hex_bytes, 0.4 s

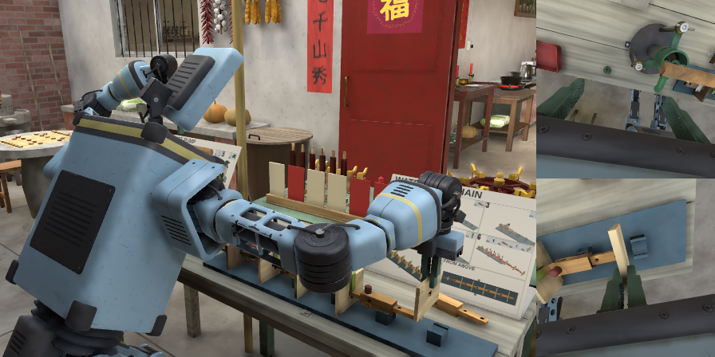R 343 511 911, -1 100 1, 76 1 -65, 7. L -341 281 1561, 0 100 0, 77 0 -64, 110. Base. Camera 648, -1 29 96, 100 2 0

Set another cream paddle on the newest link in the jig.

7F28318B3800800800FFF800800800800800800000800800800
